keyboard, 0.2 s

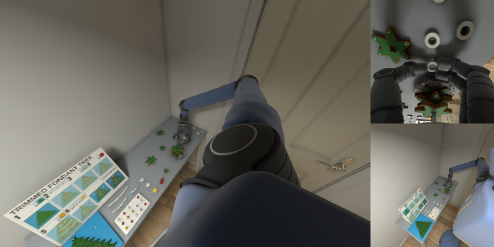R -30 885 707, -8 98 -20, 91 0 -41, 17, tips 0 -22 158, 15 18 160, -15 18 160. Base. Head -55 43. Camera 899, 0 68 73, 100 0 0

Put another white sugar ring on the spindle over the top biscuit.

> d6 r30 w4 e7 x15 index 0 -2 -1 middle 0 -1 0
